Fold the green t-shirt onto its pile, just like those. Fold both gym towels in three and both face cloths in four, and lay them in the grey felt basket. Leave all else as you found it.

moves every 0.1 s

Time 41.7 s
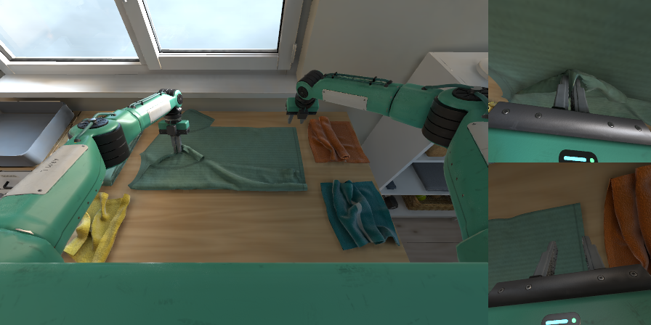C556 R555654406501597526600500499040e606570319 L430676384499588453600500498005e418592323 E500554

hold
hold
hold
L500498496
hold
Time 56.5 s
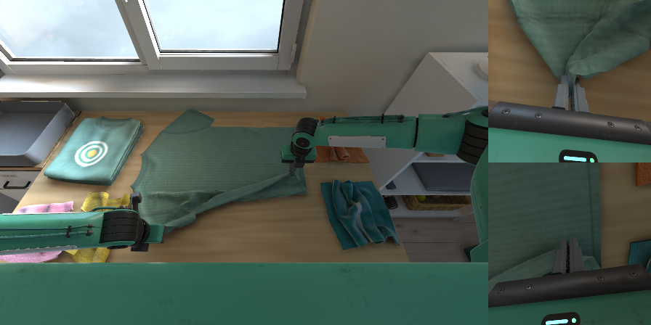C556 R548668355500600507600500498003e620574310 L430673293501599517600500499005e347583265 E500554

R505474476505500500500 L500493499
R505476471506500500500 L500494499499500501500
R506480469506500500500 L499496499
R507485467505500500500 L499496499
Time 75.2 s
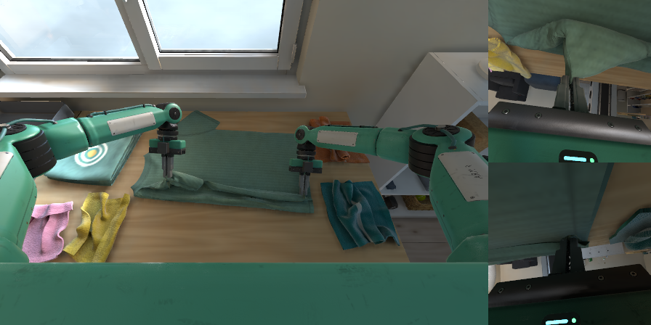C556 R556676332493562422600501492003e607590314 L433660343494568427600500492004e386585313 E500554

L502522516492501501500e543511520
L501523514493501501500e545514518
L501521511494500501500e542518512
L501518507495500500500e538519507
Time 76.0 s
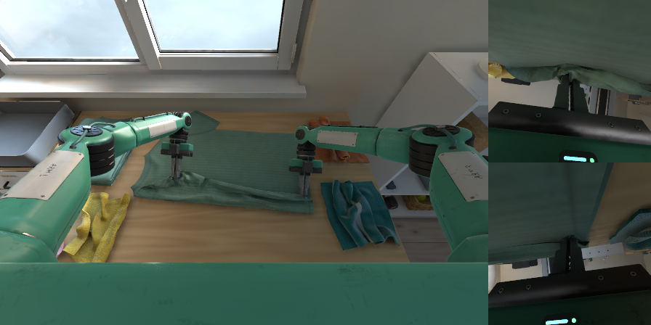C556 R556676332493562422600501492003e607590314 L434674351493556417600500492004e411595320 E500554

hold
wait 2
L500499499
R500500500500501500515 L500499499500500500514
R500500501
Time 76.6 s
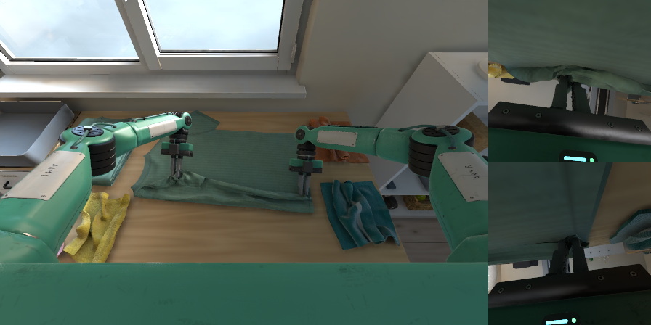C556 R556677332493562422600501491009e607590314 L434674351493556417600500492009e411595320 E500554

R500499502500500500527 L500500498500500500528
R501498502
R502499502500500500510 L500499499500500500514
R500499503 L500499501
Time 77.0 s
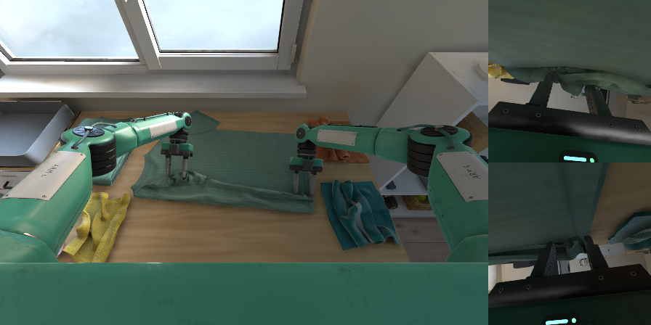C556 R556677334492561421600501491046e606590314 L434675351493556417600500492051e411595320 E500554

R498499503 L500500502
R499499503 L500500502501500500500
R500499503501500500500 L500499501502500500500
R499499506503500499500 L500499502504500500500
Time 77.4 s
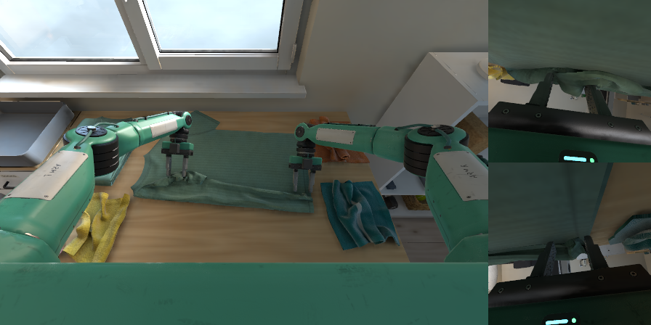C556 R556677335492562422600501491046e605590314 L434675352493557418600499492051e413595321 E500554

R499499509504500499500 L500499504505500500500
R499499512506500499500 L501500506507500500500
R500499514508499499500 L502500509509500500500
R500499516510499499500e497491505 L501500512511500499500
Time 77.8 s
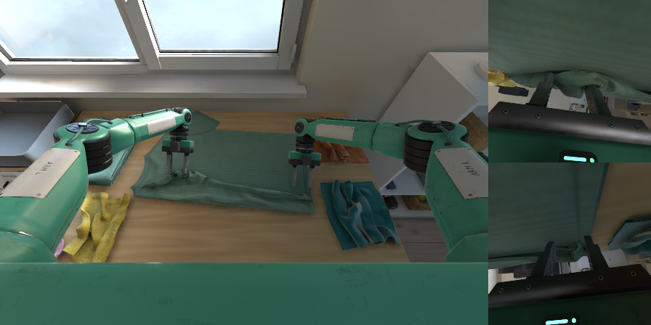C556 R556676341494569427600500492046e604588315 L434675356493565424600500492051e410593321 E500554

R500499518512500499500 L501500514512500499500
R501498519514501499500 L502500516512500499500
R501498518514500499500 L502500518511500499500
R502494518514500499500 L502500520511500499500
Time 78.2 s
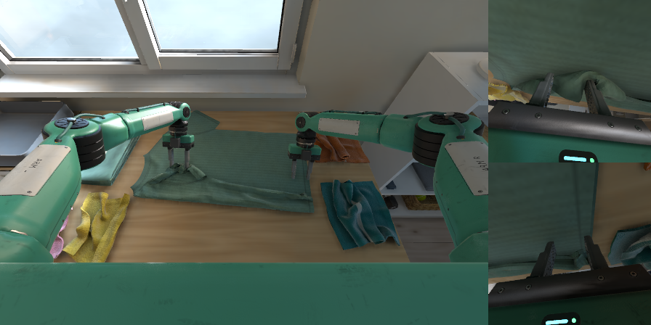C556 R556676349495582442600500491046e606583316 L435675363494577437600500492051e407589321 E500554

R502489518514500499500 L502500521511500499500e507494504
R503485518514500499500 L501499520511500499500
R503484517514500499497 L501498519511500499500
R503485518513500500500 L501496518512500499500
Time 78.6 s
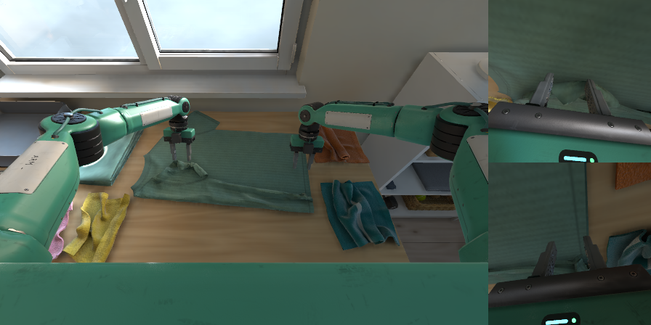C556 R557670359497593463600500492043e611576315 L436676374496588452600500491051e407587322 E500554

R503486519512500500500e505486500 L501492517513500499500
R502487519511500499500 L501488514513500499500
R502488519510500499500 L501486513512500499500
R503489519509500499500 L501485509512500499500
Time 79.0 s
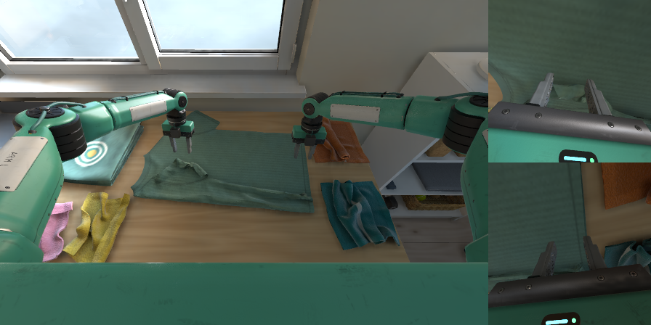C556 R559665367498597477600500492043e614571315 L437672380497595468600500491051e400582321 E500554

R503489520508500499497 L500485505513500499500e480485495
R502489521509500500500 L499483503513500499500
R502490520509500500500 L500483501512500499500
R503491517507500499500 L500483500510499499500
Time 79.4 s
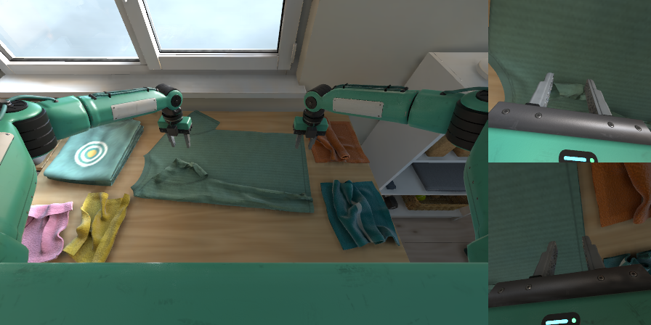C556 R560661377499600491600500492040e614568315 L437664382498599488600501492051e389575318 E500554

R502493516506500499500 L500484500509500499500
R501494513506500500500 L500487500507500499500
R501495509505501500500 L500490499505500499500
R501497505 L500493499504500500500
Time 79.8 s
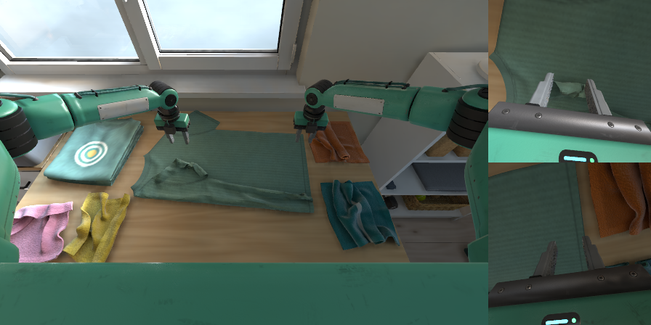C556 R561659383500600499600500491040e614567315 L437659383500600498600500492051e383571315 E500554

R500498503501500500500 L500496499
L500498499501500500500
hold
hold
hold
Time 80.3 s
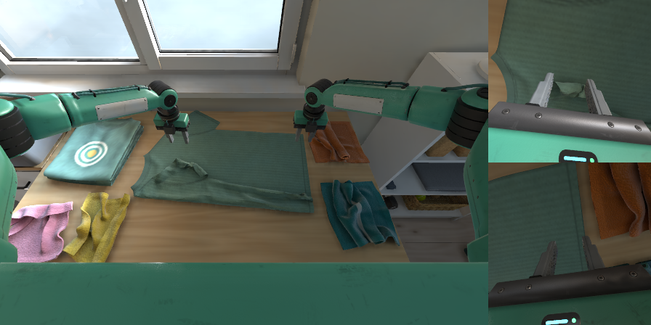C556 R561658384499600499600500491040e614567315 L437658383500600500600500492051e382570314 E500554

hold
R500499496501500500503e498497502 L499499497
R498499492501500500509 L498499494500500500507
R496499486500500500500 L496499489
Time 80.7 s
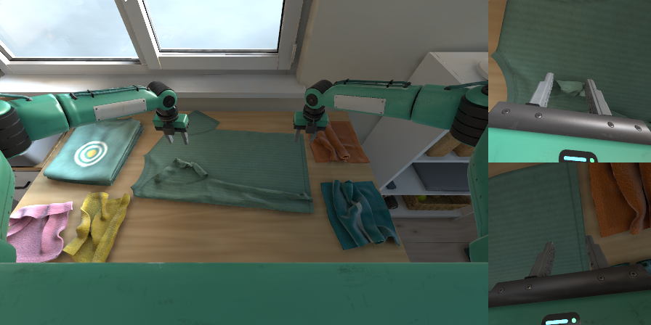C556 R560658381500600500600500491049e614565315 L436658381500600500600500492051e381570313 E500554

R494499480500500500510 L494499484500500500515e492496495
R491500474 L493500479
R490501469500501500510 L492501475500501500522
R489502466 L491503472
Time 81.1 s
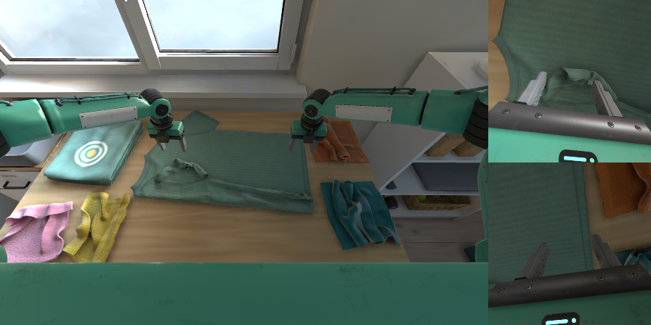C556 R557659371500600500600500491069e618565313 L433659373499600500600501491072e375569309 E500554

R488503464500500499507 L490503472500501499506
R489504464e503499498 L490504472
R489504464500501500504e503498498 L491505472
R489505465 L491506472
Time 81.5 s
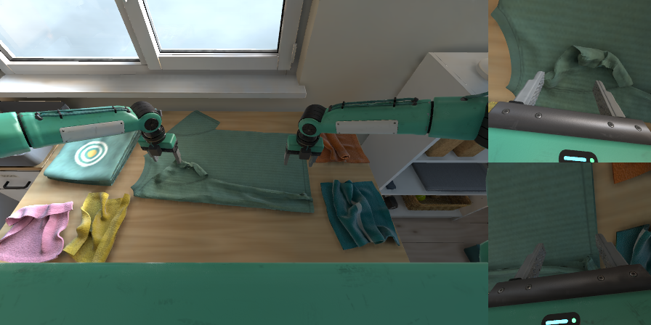C556 R551661354500600501599500490080e622564311 L428661360500600500600500490078e367569302 E500554

R489506465 L491506472499501500500
R489506464 L492506471
R489507463 L492508470500500500503e488499486
R488510460 L492511470
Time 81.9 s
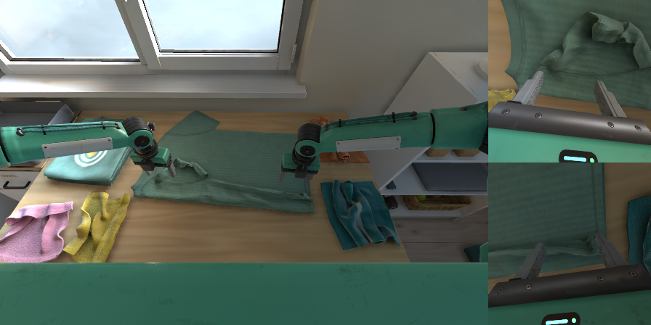C556 R546664340500600500599500490080e623567309 L425664348500600500599500489081e360569294 E500554

R488512460e497509501 L493512472
R491514468e495510502 L495514479
R494515479e495511502 L497516487
R498518489e496512501 L499517494
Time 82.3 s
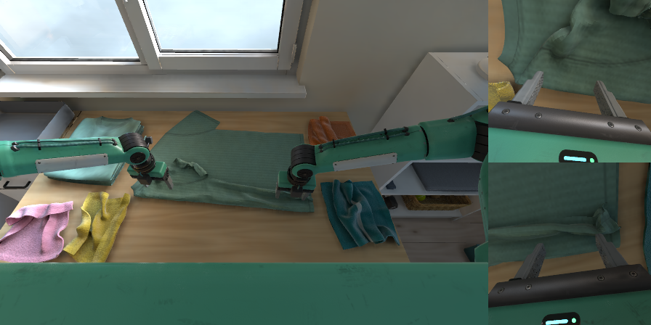C556 R541671326500600500599500490080e622571310 L422672339500600500599500490081e357571290 E500554

R500518496e495512501 L501515498
R500514498e496509501 L501511499
R500508499e497505501 L500506499
R501503499 L500502499
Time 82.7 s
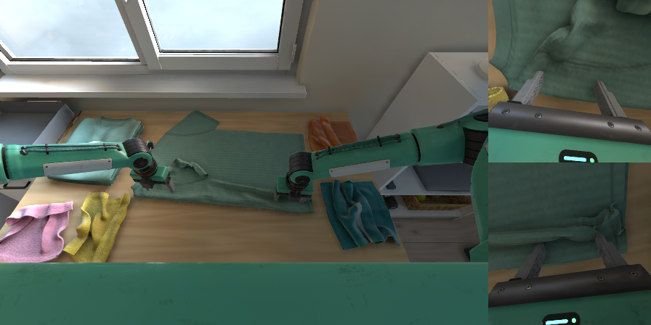C556 R541677326500600500599500490080e620575310 L422677339500600499599500490081e358574291 E500554

hold
hold
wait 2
R500501500 L500501499
R499505500500501500500 L500504498501501500500
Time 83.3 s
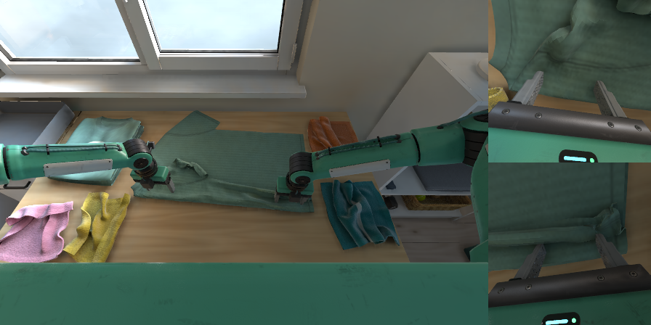C556 R542677326500600500599500490080e620575310 L422677339500600500599500490081e358574291 E500554

R499505500 L501504498
R500503500 L501502499500500500497
L500501500500500500508
L500501499
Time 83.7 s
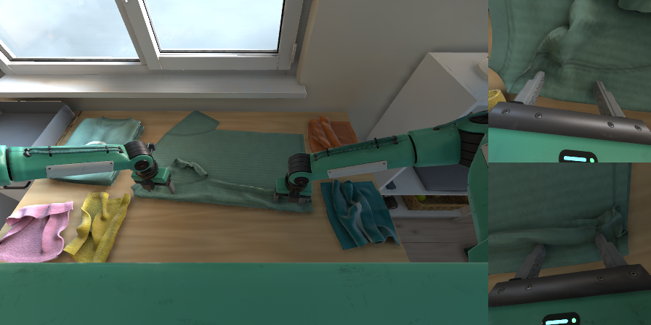C556 R541679326500600500599500489080e620576310 L422679339500600500599500489078e359575291 E500554

hold
hold
R501501498 L501500498
R501501497 L501501496
R502501494 L501500492500499501500
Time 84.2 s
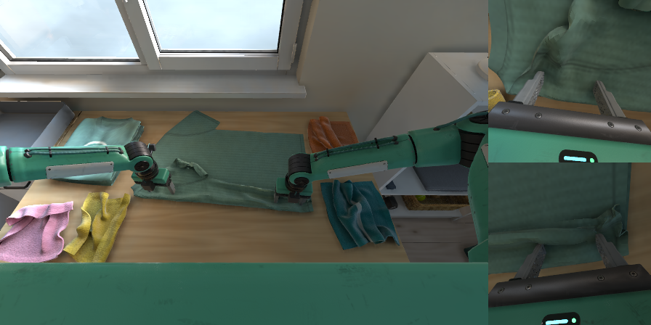C556 R541679326500600500599500489080e620576310 L422679338500600500599500489079e358575291 E500554

R503501491500499500500 L502500487
R503501487500498500500 L503501482500499500500
R504501484 L503500478500498500500
R504501483500498500500 L503500476500498500500
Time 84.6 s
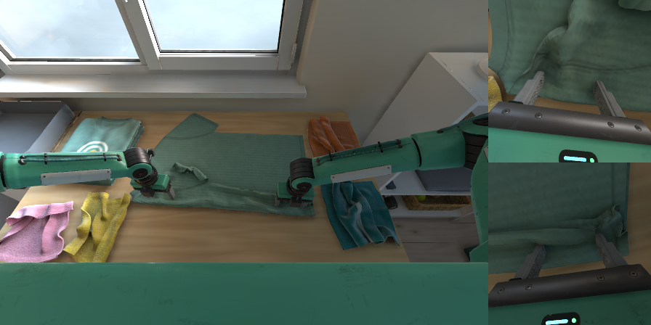C556 R542678322500600501600500491080e622577309 L423679333500600501600500490079e356575288 E500554

R504501483 L503501476500498500500
R505501483500498500500 L503501476500498500500
R505501483 L503500476499498500500
R505501483499498500500 L503501476499498500500
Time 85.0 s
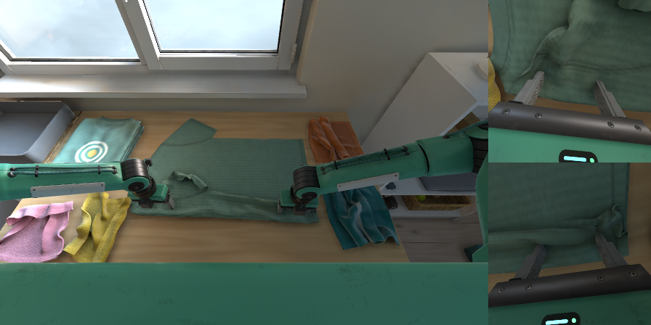C556 R544678315500600501600500494080e624578307 L424679322500600500600500494079e354576284 E500554

R504501483 L504501476500498500500
R504501483500498500500 L504501475500498500500
R505501482 L503501475
R504501484500499500500 L503500478500499500500
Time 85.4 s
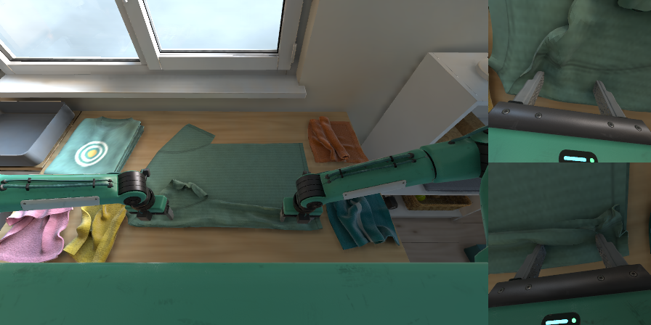C556 R545678308500600501600500496080e626579304 L425679312500600501600500496079e352577280 E500554

R503501486499498500500 L503501481500498500500
R503501489 L502501485
R503501492 L501500490
R502501495500500500500 L501501494
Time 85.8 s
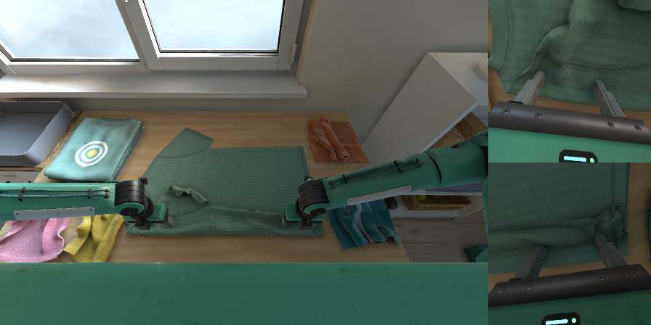C556 R546678304500600500600500498080e628579303 L426679306500600501600500498079e350578278 E500554

hold
hold
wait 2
R501499499500499500497 L501498499
R501497499500499500494 L501496500499501500495
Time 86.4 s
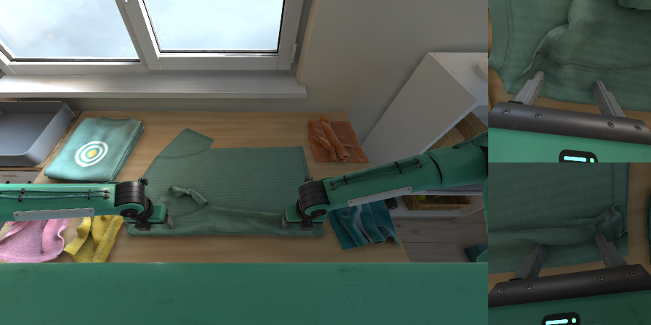C556 R546678304500600501600500499080e628579303 L426679305500600501600500498079e350578277 E500554

R501493500499498500500 L501491502499502500500
R501488502499497501496 L501485505500503500495
R502484504500496501500 L501481508500504500496
R502482505500494500496 L501479510499506501496
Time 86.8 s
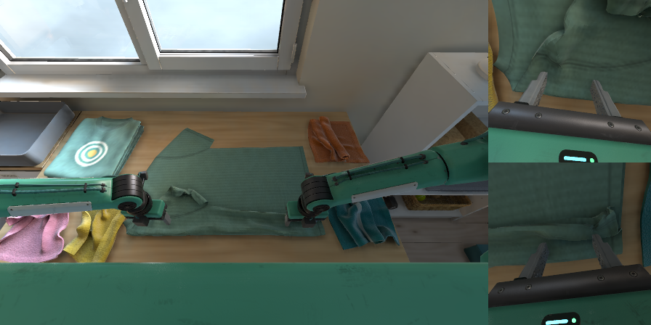C556 R547674305500600500600500503070e629576303 L427673308500600500600500493070e350575277 E500554

R503481508500492500500 L502479514500509501500
R503481512500489500495e501481503 L503480519500512500495
R504481517500486500500e500477504 L503480526500514500500e505488514
R505481522500484500496 L502480531500516500496
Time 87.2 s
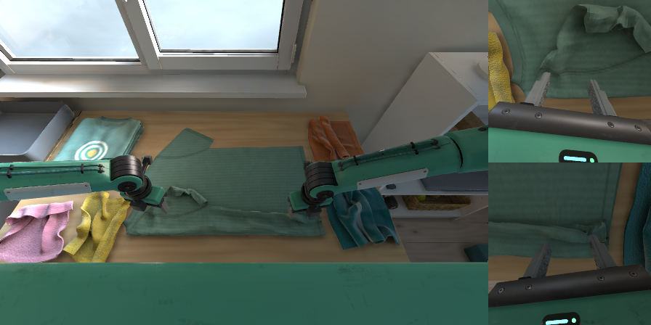C556 R548666310500600500599500517061e630567304 L427665315500600499598500479060e351570281 E500554

R507482526500483500500 L503480535500516500500
R507483528500483500496 L503482538500516500496
R507484530500483500500 L503483541500517501500
R507485532500483500496 L503484542500517501497
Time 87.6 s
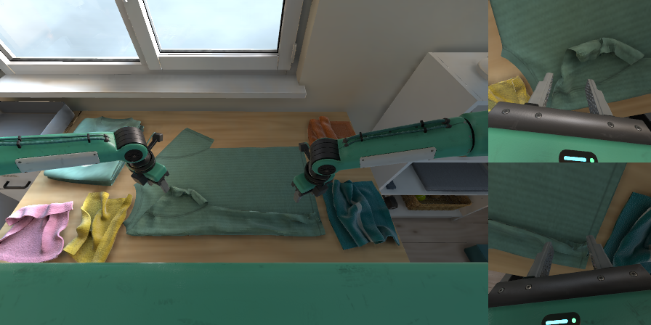C556 R551658324499600500589501545053e631559303 L429656334500600499588500452052e355567289 E500554

R507486534500483500500e495485504 L504486543500516500500e516493523
R508487534500483499497 L503487544500516500497e518493524
R508487533500483499500 L503488544501517500500e518493523
R507488533500483500497 L503489542501517500497
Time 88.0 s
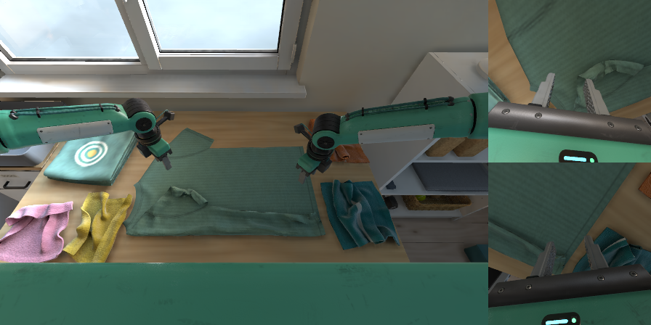C556 R554652339500600499575500567046e629553305 L430650354500600499573500431046e363563298 E500554

R507489532500483500500 L503489541500516500500
R506489531501483500497 L503489540500516500500
R506490530501484500500e493495506 L503491539501516500500
R506491530500484500500e489496509 L503491540501516500496
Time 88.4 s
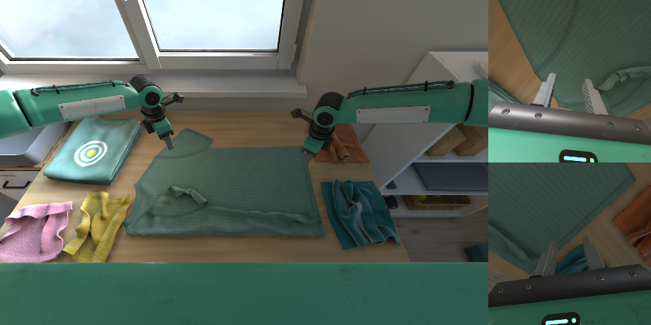C556 R557648352500600499558500582040e627551306 L432646370500600499556499417043e371562307 E500554

R506491531500484500500e490498508 L503491540501516500500
R506492531500484500495e491501507 L503492540501516501500
R506491531501484500500e488501509 L503492541501516501500
R507492531501484500500 L503493540500516500496
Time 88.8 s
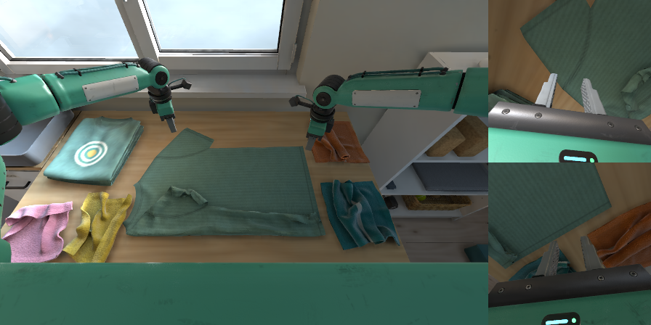C556 R560644368500600499533501594035e623551310 L433643391499600500531500405039e383563316 E500554

R506493529500485500500 L502494537500515500500
R505494527500486500500 L502495534501514500500e535503518
R504496523501488500500 L502496529501512500500
R503496519501490500497 L501497525501510500500
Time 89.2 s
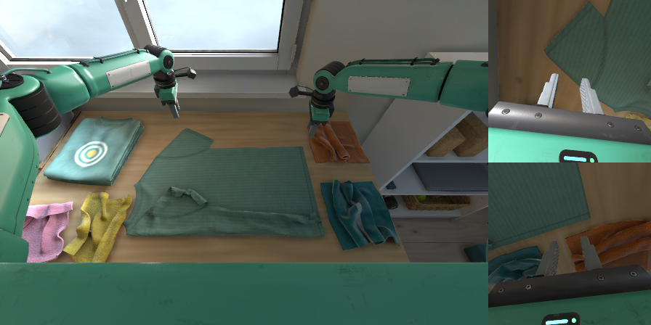C556 R563642380500600499512501599035e618552313 L434642406500600499510500400035e397565323 E500554

R502497514500492500500 L501498519501508500500
R502497511500494500500 L501498514501506501500
R502498507 L500499509500504501500
R501498504501498500500 L500499504500502500500
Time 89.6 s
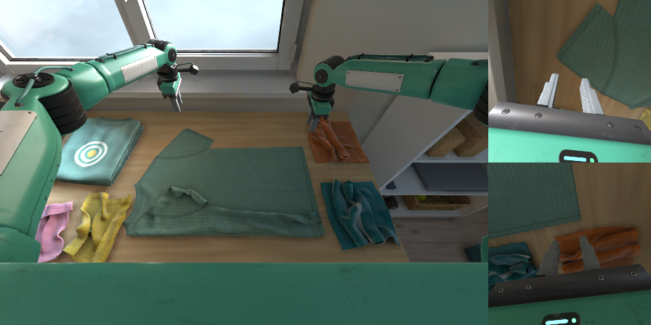C556 R564641386500600499503501600032e615554315 L435641414499600500500500400035e407567326 E500554

L500498501
hold
R499499499
hold
hold
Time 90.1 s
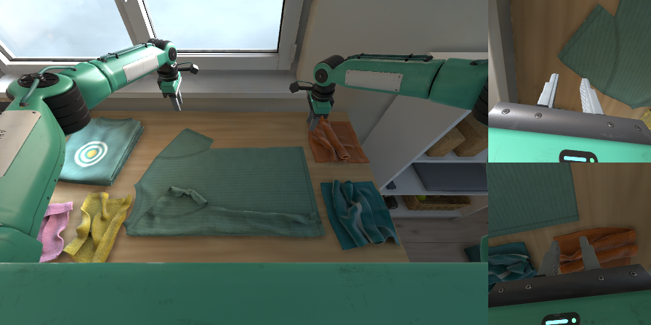C556 R564641386500600500501500600032e615554315 L435641415500600500499500400035e408567327 E500554

hold
hold
L500499497
hold
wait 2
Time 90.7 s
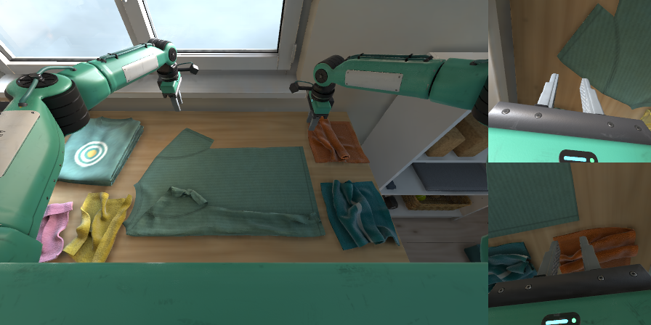C556 R564641386500600500501500600032e615554315 L435641414499600500499500400035e407567326 E500554

R500501499 L500500498
R500506499e496508503 L500506498e506508502
R500514499e496516503 L500514498e506517502
R500520499e496523502 L499520499e507524502
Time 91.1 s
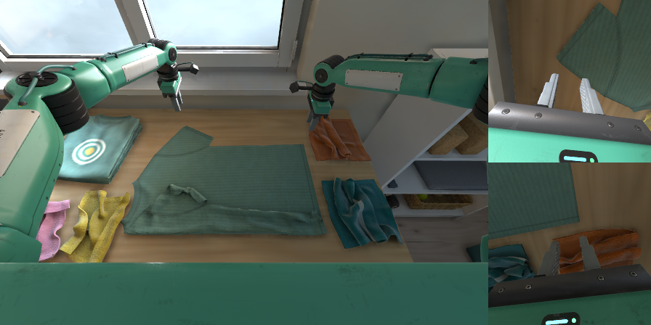C556 R564641387500600500501500600032e615552315 L435641414500600500499500400035e407565327 E500554

R500525499e496527503 L499525499e507527502
R500526498e496528502 L500526498e507527502
R500522499e497526502 L500522498e506525502
R500521499e496525502 L500520498e506525502
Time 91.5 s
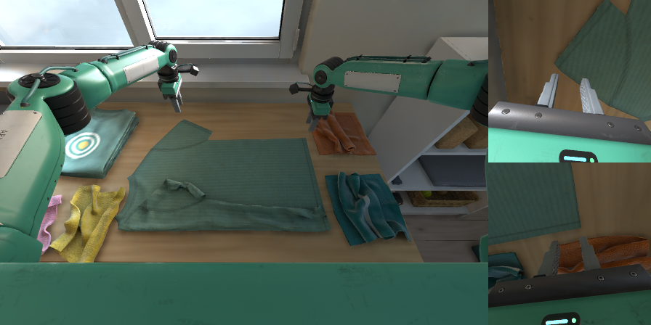C556 R564643387500600500501500600032e615553315 L434642414499600500499500400035e408566327 E500554

R500521498e496524502 L500520498e506525502
R500520499e497524502 L500520499e506525502
R500518499e497523502 L500518499e506523502
R500513499e497520502 L500513498e504519501
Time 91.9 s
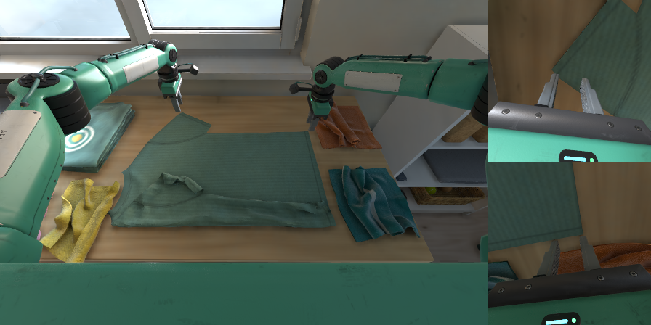C556 R564642386500600500501500600032e615553315 L435642414499600500499500400035e408566327 E500554

R500505499 L499505498
hold
L500499498
hold
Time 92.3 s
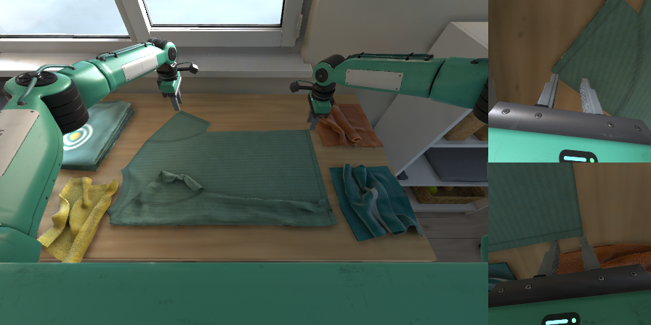C556 R564641387500600500501500600032e615553315 L434641414500600500499500400035e407566327 E500554

hold
R499510501500500500497 L497509503500501500497
R498519502 L494518506
R498523502 L496523504
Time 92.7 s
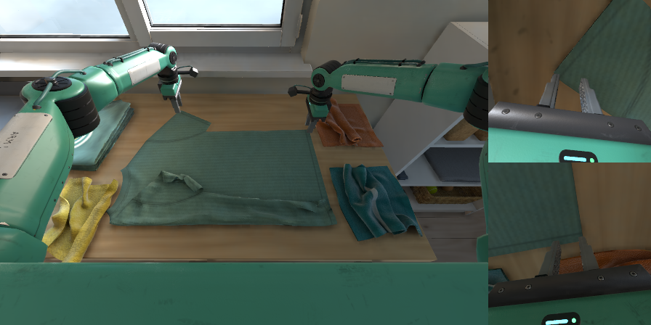C556 R564647387500600500501500600029e614556316 L433646416500600500499500400032e411569327 E500554

R500521501 L498522501
R500512499 L500513499
hold
hold
